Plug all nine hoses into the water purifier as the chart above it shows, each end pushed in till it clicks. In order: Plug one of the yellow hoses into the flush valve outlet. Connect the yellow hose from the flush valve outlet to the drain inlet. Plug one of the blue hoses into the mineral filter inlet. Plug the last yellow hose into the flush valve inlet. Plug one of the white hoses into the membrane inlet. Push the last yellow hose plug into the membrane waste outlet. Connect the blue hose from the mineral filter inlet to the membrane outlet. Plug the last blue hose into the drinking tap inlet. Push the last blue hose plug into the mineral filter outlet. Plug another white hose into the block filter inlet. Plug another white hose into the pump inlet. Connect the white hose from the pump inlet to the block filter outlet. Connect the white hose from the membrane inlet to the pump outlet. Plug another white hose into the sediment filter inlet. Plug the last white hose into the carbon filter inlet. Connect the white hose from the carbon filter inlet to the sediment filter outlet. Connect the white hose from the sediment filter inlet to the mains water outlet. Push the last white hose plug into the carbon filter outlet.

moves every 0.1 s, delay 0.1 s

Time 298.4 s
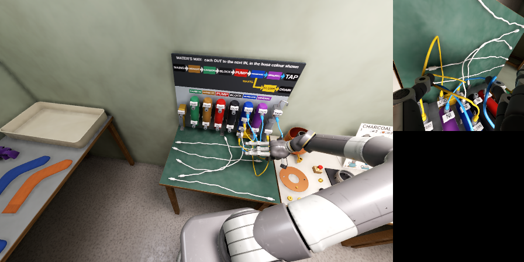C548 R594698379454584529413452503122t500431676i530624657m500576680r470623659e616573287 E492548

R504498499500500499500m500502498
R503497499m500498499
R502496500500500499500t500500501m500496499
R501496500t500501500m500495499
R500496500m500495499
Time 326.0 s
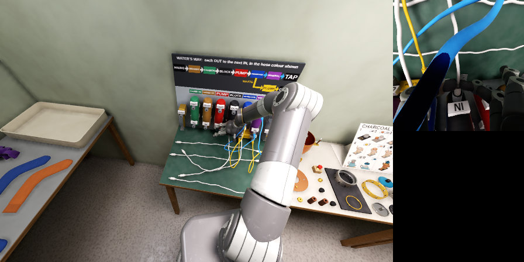C548 R557711430489594532403482517003t500485657i530599674m500511658r470601673e572574342 E492548

R500500498t500506497
R500500497m500491496
R500501497t500506497m500492496
R500501497t500505498i500499500m500494497
Rt500504499m500495498
Rm500496498
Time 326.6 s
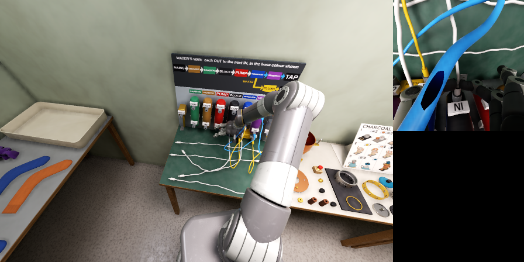C548 R556711429489594533403483517003t500485657i530595676m500511659r470601674e572573340 E492548

Ri500502499m500496498r500496502
Rt500503499i500506497m500497499r500499500
Ri500508496m500497499r500502499
Rt500500499i500512494m500501499r500506497
Rt500495500i500519489m500507500r500511493
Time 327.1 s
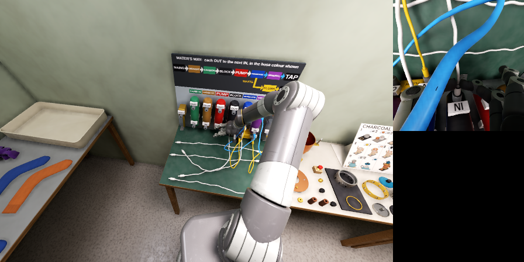C548 R556711428489594533403483517004t500484658i530599674m500511660r470601673e572573340 E492548

Rt500491500i500519487m500510500r500518488
Ri500514489m500509500r500516489
Ri500505495r500512490
Ri500503497
Rr500504496
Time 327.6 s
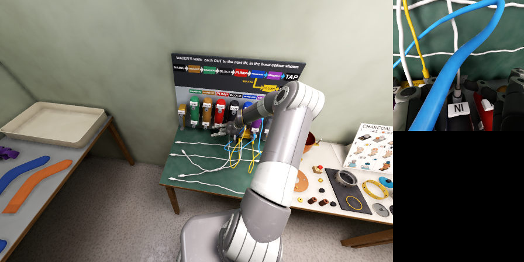C548 R556712428489594533403483517022t500477658i530618663m500521660r470621660e572572340 E492548

R500498499
R498488494r500505496
R493477490499500500500r500505496
R478472491496499499500
R462472495493498498500r500501499
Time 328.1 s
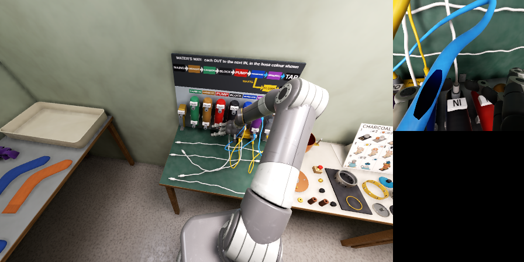C548 R555706426489594533403483517024t500475658i530616665m500522660r470624658e570568338 E492548

R451479496493493497500i500506495r500501499
R449485494494488497500
R450490492495485498500
R451493492496483498500i500505496
R456498496497482499500i500505496
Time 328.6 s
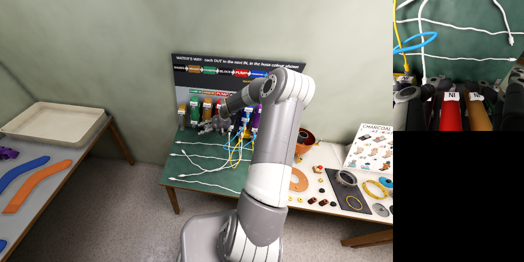C548 R531696422489597521401488502024t500475658i530618663m500522660r470623658e556561338 E492548

R464503500498482500500i500505496
R471508502499482500500i500504496
R473510504500482500500
R474510504500482500500i500503497
R474510505500482500500
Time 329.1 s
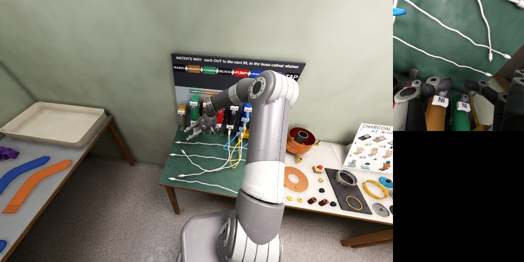C548 R511698421485598513406490468024t500475658i530622660m500522660r470623658e552567343 E492548

R475510505500482501500i500505496
R474510504500482501500
R475510504500482500500i500502498
R474510504500482500500
R474510504500482500500
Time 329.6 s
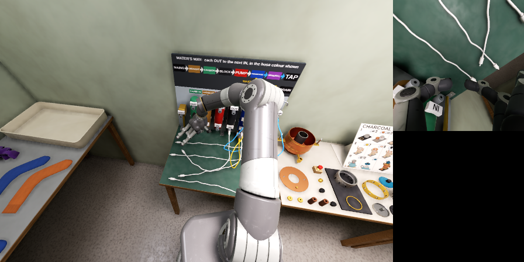C548 R497704424481598506423489437024t500475658i530625657m500522660r470623658e549577350 E492548

R474510505500482500500
R474510505501482500500
R475510505501482501500
R474509505500482501500
R475510505500482500500
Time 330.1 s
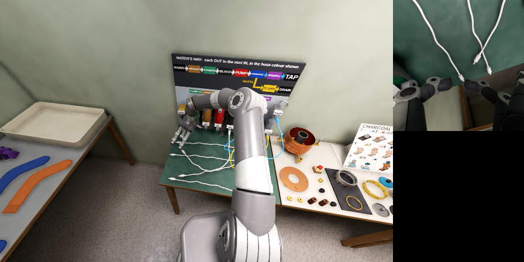C548 R482709426480598500449489414024t500475658i530625657m500522660r470623658e542589357 E492548

R474510505500482500500
R475509506500483500500
R482507505501488500500
R489505503501492500500
R495502502
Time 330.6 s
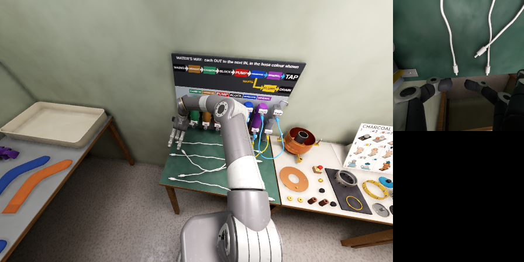C548 R469714429481598493479489403024t500475658i530625657m500522660r470623658e532602360 E492548

R497501501500498500500
R498501501
hold
hold
hold
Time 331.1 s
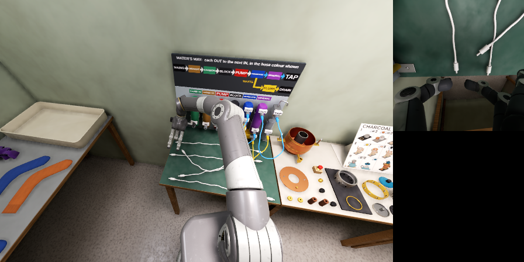C548 R467715430482598492483489402024t500475658i530625657m500522660r470623658e529604361 E492548

R502513500500495500500
R503527499500491500500
R502534499500492500500
R502531500501494500500
R501525499
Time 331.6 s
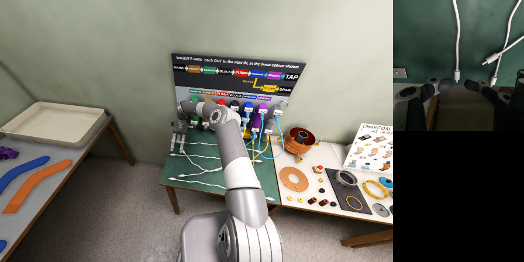C548 R468726429483598490494489401024t500475658i530625657m500522660r470623658e528612362 E492548

R500518499500499500500
R500513500
R500510500
R500507500
Rt500498502
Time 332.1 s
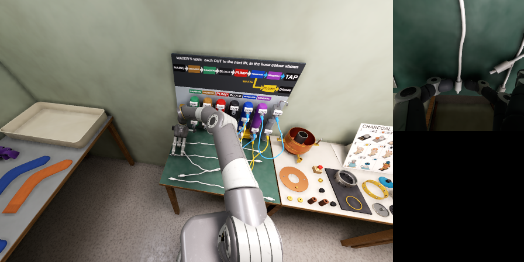C548 R468734430483598491496490401022t500477656i530625657m500522660r470623658e526619363 E492548

R501506498
Rt500496503
Rt500496504
Rt500496504
Rt500500503m500496500
Rt500502502
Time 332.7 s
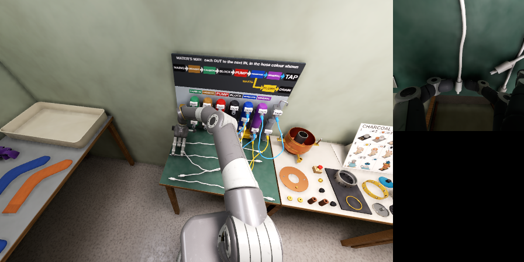C548 R468734430483598491496491401022t500477656i530625657m500522660r470623658e526619363 E492548

Rt500502502m500495500
Rt500502502m500495500
Rt500502502m500495500
Rt500502502m500495500
Rt500497502m500499500
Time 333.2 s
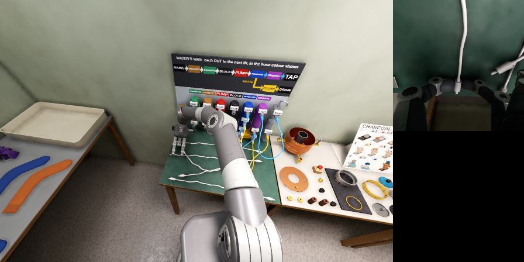C548 R468734430483598491496491401012t500480656i530625657m500516660r470623658e526619363 E492548

Rt500504499i500497503m500489494r500499500
Rt500511495i500493506m500478486r500496503
Rt500518490i500493506m500472479r500493506
R500504497t500517491i500492506m500474481r500494505
R500501497t500519491i500492506m500473482r500494505
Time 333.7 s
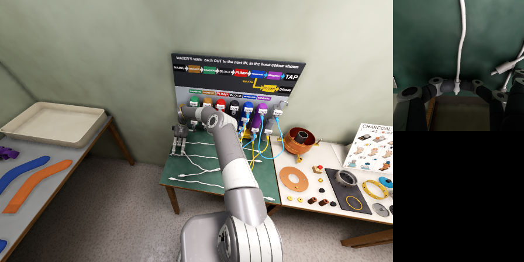C548 R468734430483598491496490401007t500481655i530618662m500511658r470617664e526619363 E492548

R500496498i500492506m500472481r500493505
R500490500i500492505m500471480
R500484501i500492505m500472481r500495504
R500485500t500515493i500492505m500476485r500493504
R500489499t500512495i500492505m500480489
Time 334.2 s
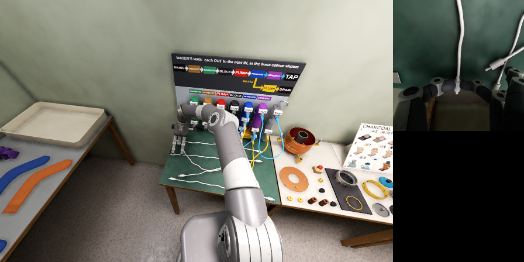C548 R469729429483598490496489401006t500482656i530607670m500512659r470610669e527616362 E492548

R500494500t500509496i500492505m500485492r500497502
Rr500504497
Ri500498501r500507496
Ri500501499
Ri500509494r500508495
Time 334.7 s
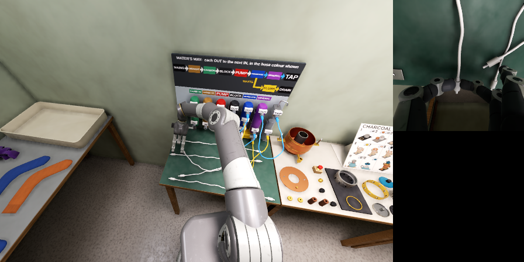C548 R469727429483598490496489401006t500482657i530598676m500512660r470603674e527613362 E492548

Ri500517489r500507495
Ri500518488r500508495
Ri500518487r500507495
Ri500513489r500507495
Rr500510492
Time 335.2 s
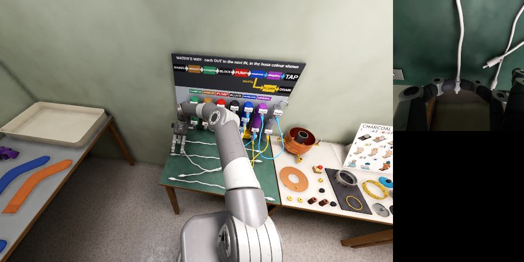C548 R469727429483598490496489401006t500482657i530621660m500512660r470613667e527613362 E492548

Rr500509492
Ri500505495r500507494
hold
hold
R497487500
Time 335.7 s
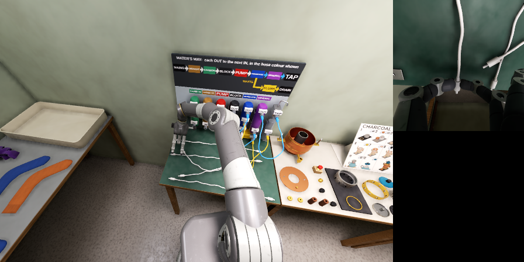C548 R469727429483598490496489401006t500482657i530623659m500512660r470621661e527613362 E492548

R494472499500500499500
R492458498500501498500
R492451497500503498500e500469495
R497448494500507499500
R503449491499512499500
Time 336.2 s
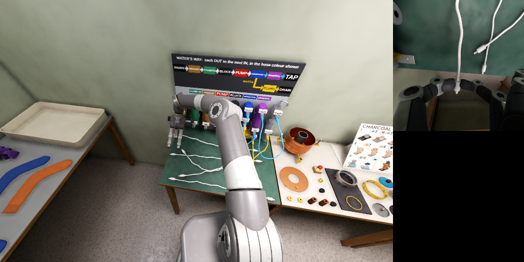C548 R465708428485598491492490401006t500482657i530623658m500512660r470622660e527602360 E492548

R507452487499515499500
R509456486499517499500
R510460486499518500500
R511461486499518500500
R512462486500518500500
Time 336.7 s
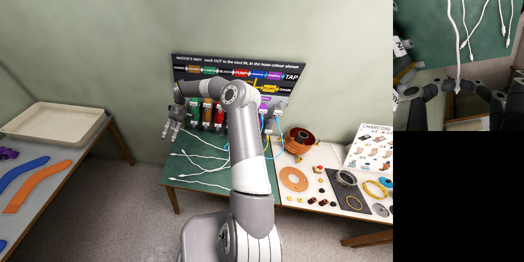C548 R469683421483599496462490408006t500482657i530623658m500512660r470622660e534578352 E492548

R511462486500518500500
R511462486499518500500
R511461486499518500500
R511460486499518500500
R510458485499517500500
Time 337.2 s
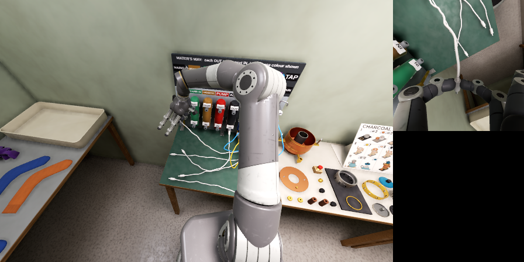C548 R476662414483598503432490427006t500482657i530623658m500512660r470622660e540558338 E492548

R508455487499516500500
R504451488499513500500
R500449491499508499500
R496448494
R492448496
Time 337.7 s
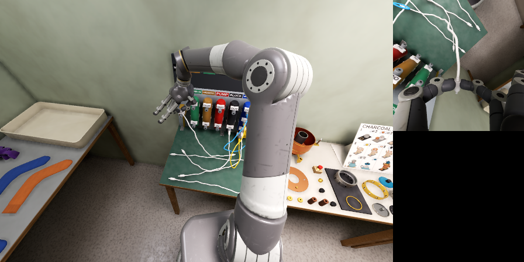C548 R478635407484598506417490445006t500482657i530623658m500512660r470622660e539544323 E492548

R490449497499498500500
R489449498500497500500
R489449498500497500500
R491449497499497500500
R495451497
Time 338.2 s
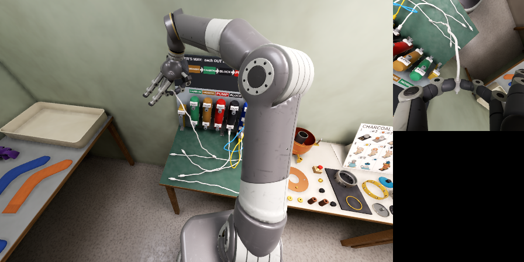C548 R473607406483598506419489442006t500482657i530623658m500512660r470622660e536540317 E492548

R511466499500504500500
R529485500500509499500
R540507500499512500500e516492485
R544523501500513500500e518492484
R544531502500514500500
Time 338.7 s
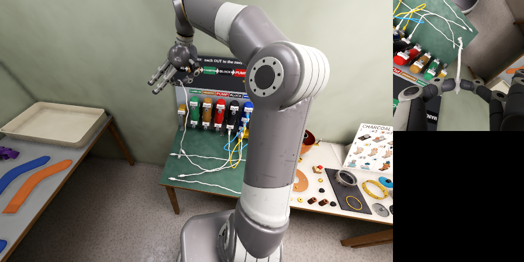C548 R485598405484598507412489453006t500482657i530623658m500512660r470622660e537537312 E492548

R542531501500514500500
R542531500499513500500
R543531501499513499500
R543530502500513499500
R542530501500513500500
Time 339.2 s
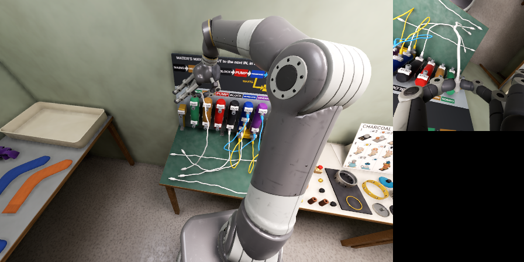C548 R508615406487599510403489478006t500482657i530623658m500512660r470622660e544534305 E492548

R542530500500513500500
R543531501500514499500
R542531502500514500500
R542531501501513500500
R542531501500513499500
